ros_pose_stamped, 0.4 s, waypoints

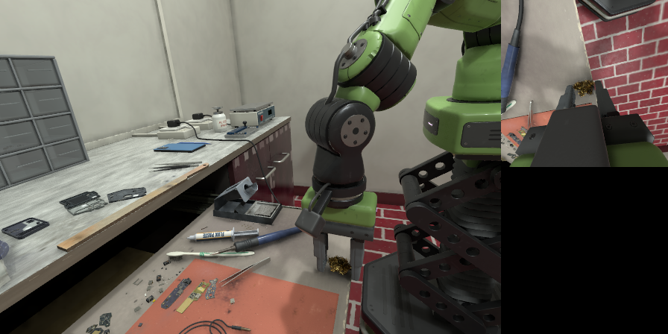R 294 426 20, 0 -5 -100, -100 6 0, 40. Camera 255 766 309, 43 -84 -33, -90 -42 -11
pose: {position: {x: 0.2935, y: 0.4258, z: 0.0204}, orientation: {x: 0.687, y: -0.726, z: 0.017, w: 0.019}}
gripper: {position: 0.0404}

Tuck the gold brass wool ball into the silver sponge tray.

pose: {position: {x: 0.3069, y: 0.4119, z: 0.0645}, orientation: {x: 0.790, y: -0.613, z: 0.020, w: 0.016}}
gripper: {position: 0.0304}
